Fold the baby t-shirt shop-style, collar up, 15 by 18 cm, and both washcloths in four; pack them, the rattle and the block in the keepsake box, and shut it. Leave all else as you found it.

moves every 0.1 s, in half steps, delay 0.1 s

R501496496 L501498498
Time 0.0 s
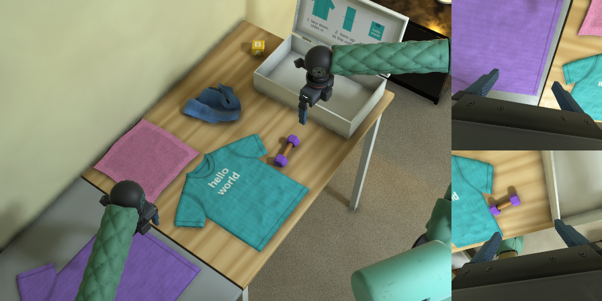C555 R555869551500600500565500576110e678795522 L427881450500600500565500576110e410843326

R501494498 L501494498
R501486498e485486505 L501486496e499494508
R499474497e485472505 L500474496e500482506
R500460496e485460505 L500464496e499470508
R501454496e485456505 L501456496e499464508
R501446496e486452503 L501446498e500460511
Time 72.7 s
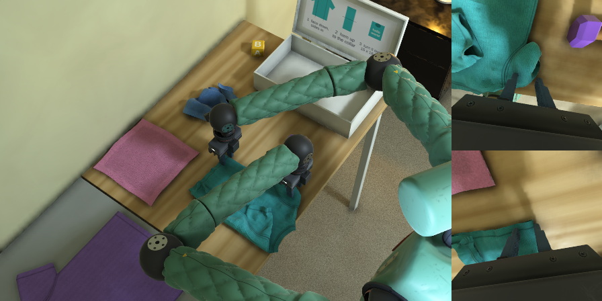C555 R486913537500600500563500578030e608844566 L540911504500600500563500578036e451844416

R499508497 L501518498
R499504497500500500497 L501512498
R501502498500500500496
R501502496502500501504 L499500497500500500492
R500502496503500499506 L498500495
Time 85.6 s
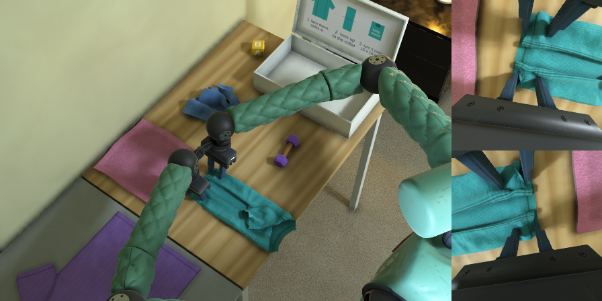C555 R478913523489598487422499563032e605845565 L463913505511599513578500437032e434835375

R507504492 L507500494
R509504493501500498494 L507502494502500501493
R509504493 L507502494
R509504493500500500494 L507502494500500500495
R509504493 L507502492
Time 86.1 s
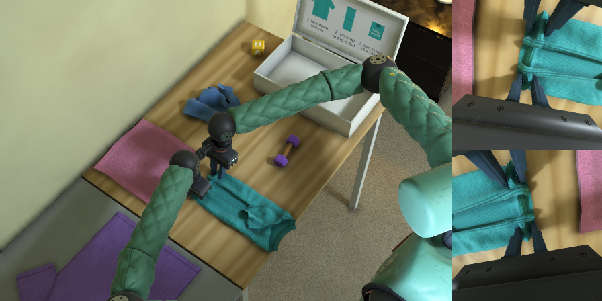C555 R479913522489599487422499563015e606845565 L465913504511598514578500437015e433835374

R509506493498500499492e494502498 L509502493500500500492
R510506491498500499492e494502498 L512502492500500500492
R510506491e497508497 L510502491
R509506493501500498500
hold
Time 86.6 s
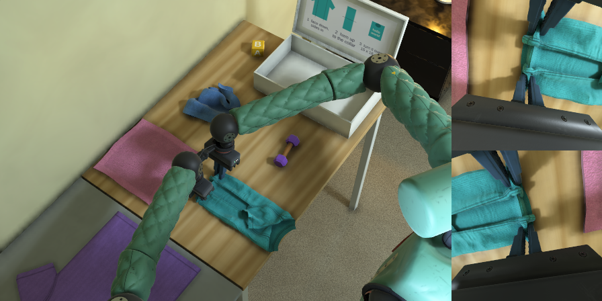C555 R481913521489598487422499563008e607845566 L466913502511598514578500437007e433835373

hold
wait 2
R507498494 L504494495
R510490491 L508486490
R516476487 L514472486
R521462480 L520460482
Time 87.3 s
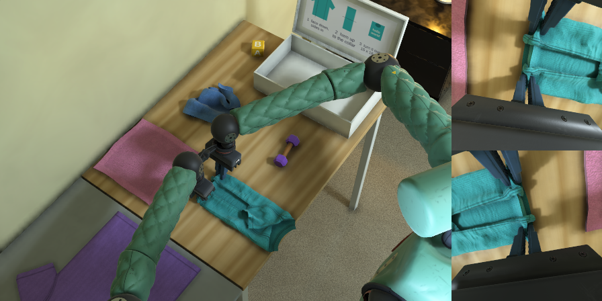C555 R482911520489599487422500563007e608844566 L468911501511598514578500437007e433834372

R526452478 L525452480
R528452477501500503500 L528452477502500501500
R528454477503500503500 L528454477503500503500e496478494
R529456475503500503500 L529458475502500505500e495482490
R531458476503500503500 L531458476504500506500e498486495
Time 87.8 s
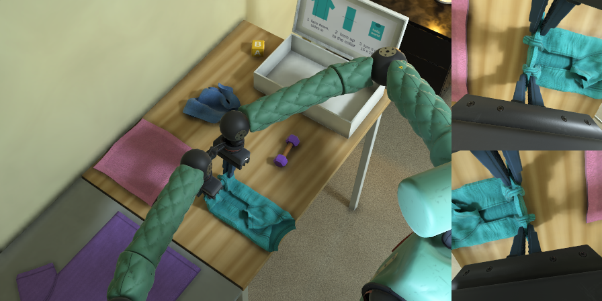C555 R490899513487598489422497563007e613839568 L475898495508598516578504437007e431828368

R531460476504500506500 L532462474505500504500e497488490
R526468478 L526468478503500503500
R520478482503500503500 L520476482501500503500
R513490490 L513488490
hold
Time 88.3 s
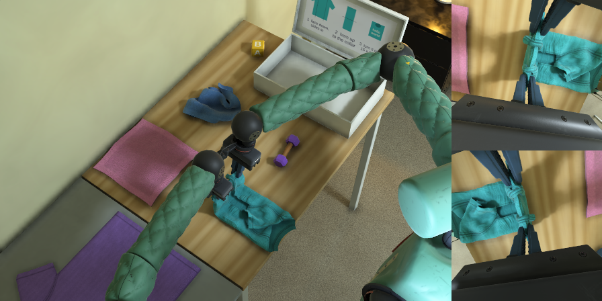C555 R495893509484598491423493563007e617837570 L480893491506598518578507438007e430825365

hold
hold
R501496498
hold
R507492494 L507492494501500503500
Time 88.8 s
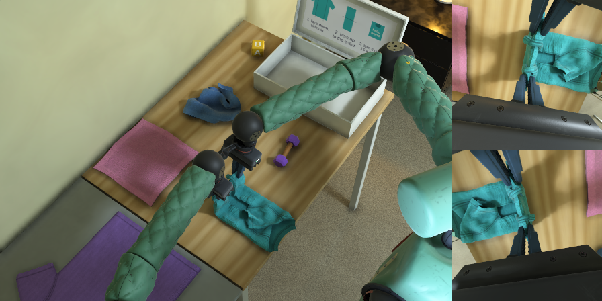C555 R495893509484598491423493563007e617837570 L480893491506598518578507438007e430825365

R513486490501498503500e500496500 L513486490503500503500
R524480482504498506500e511488504 L524480482505500504500
R534476473506500507500e514494503 L534474473506500507500
R540478464508500507500e516498504 L542478465505500508500
R542486463507500509500 L543486461507500509500
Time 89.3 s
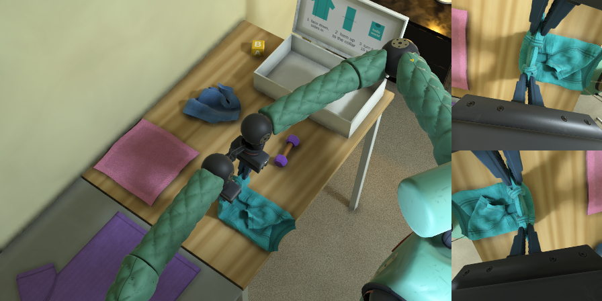C555 R501889504479598495423487562007e621834571 L487888486501598522577513438007e430823362

R543496461507500509500 L541496460507500509500
R542500458507500509500 L542502458507502509500
R541504462507500509500 L541506460507502509500
R542510463507500509500 L542510463507500509500
R542520465508500507500 L542518465507500509500
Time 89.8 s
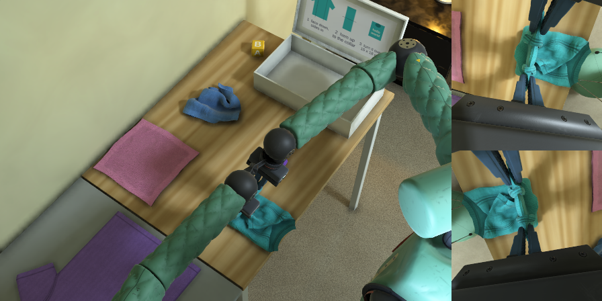C555 R512890494471596501424476561007e627837572 L498889476493596529576524439007e430825358

R539526466508500507500 L539526466505500508500
R538532470506500507500 L536532469506500507500e504522501
R534534473506500507500 L534534473506500507500e504528501
R534538474505500508500 L534538473506500507500e507534505
R532540474505500508500 L534540473505500508500
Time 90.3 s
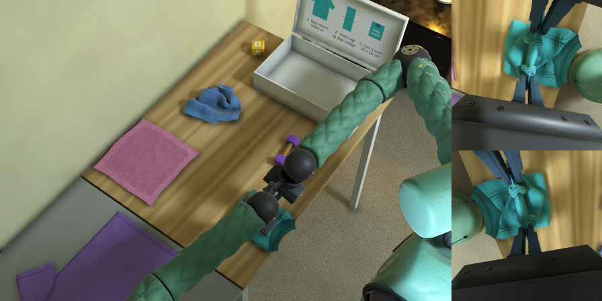C555 R522899487464593507426467559007e631844571 L507898468486593534574532441007e431832358

R531538476506500507500 L531538476505500508500
R526534478506500507500e507524494 L525534480506500507500
R518528486505500504500 L517528485505500504500
R510518491503500503500 L511516489503500503500
R505508493 L507508494
